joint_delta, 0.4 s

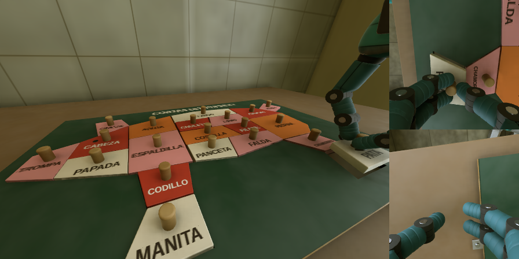R joints 112 103 -93 120 -78 79 114, 404 -373 80, -1 0 -100, -26 97 0, 20, tips 0 -19 145, 12 18 146, -12 18 146. L joints 117 1 -74 76 91 -89 -64, 338 -216 50, 0 0 -100, 96 29 0, 1, tips 0 10 146, 12 -8 148, -12 -8 147. Torso joints 426. Base. Head 0 28. Camera 193 0 133, 88 0 -47, 0 -100 0

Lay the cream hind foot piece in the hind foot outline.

R500500500500500500500501t500500500i500500500m500500500 L489497492501490508499499t500495499i500504499m500504499
